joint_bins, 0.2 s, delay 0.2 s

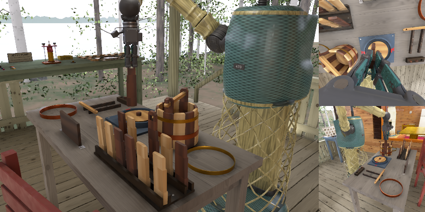R joints 146 37 32 111 -54 -65 68, 677 -242 1090, 0 0 -100, -42 -91 0, 9. Torso joints 623. Base. Camera 1326 687 1271, -63 -71 -32, -75 66 1

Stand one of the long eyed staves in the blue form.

135 147 119 137 115 123 100 0 128 128 128 128
